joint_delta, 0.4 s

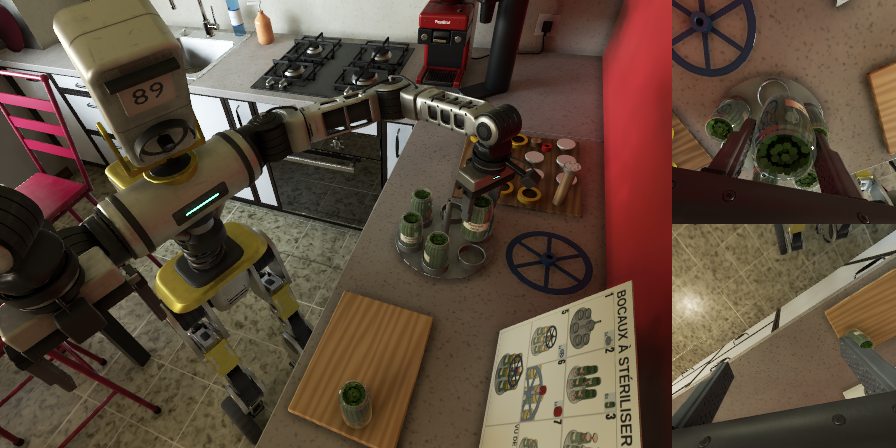R joints 157 49 -119 102 -45 107 -131, 330 -240 1297, 0 0 -100, 0 100 0, 110. L joints 95 64 -81 81 90 -103 -1, 471 421 1092, 0 -1 -100, -31 -95 1, 57. Torso joints 467. Base. Camera 717 -187 1725, -53 44 -73, 72 69 -10

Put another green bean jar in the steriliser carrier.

R501500500500500500500500 L500507503472489496470487 B500500500
